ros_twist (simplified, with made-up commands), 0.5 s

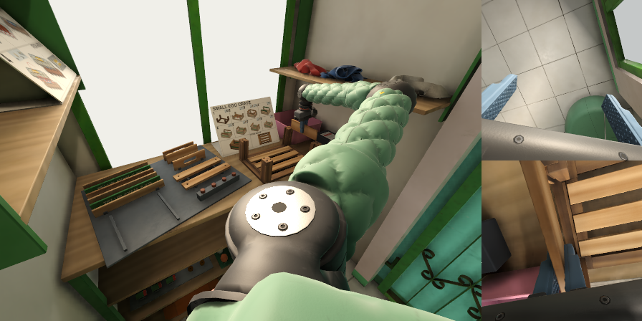R 68 -1181 162, -9 -3 -100, 68 73 -8, 8. L 457 466 51, 6 17 -98, 25 -96 -15, 110. Base. Head -72 34. Camera 81 -88 660, 26 -78 -56, -95 -31 0

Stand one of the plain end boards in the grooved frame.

right_twist: {linear: {x: 0.001, y: 0.000, z: -0.018}, angular: {x: -0.04, y: -0.03, z: 0.01}}
right_gripper: {position: 0.000}
left_twist: {linear: {x: -0.001, y: 0.001, z: 0.000}, angular: {x: 0.00, y: 0.00, z: 0.00}}
left_gripper: {position: 0.110}
cmd_vel: {linear: {x: 0.000, y: 0.000}, angular: {z: 0.000}}
head: {pan: 0.00, tilt: 0.00}
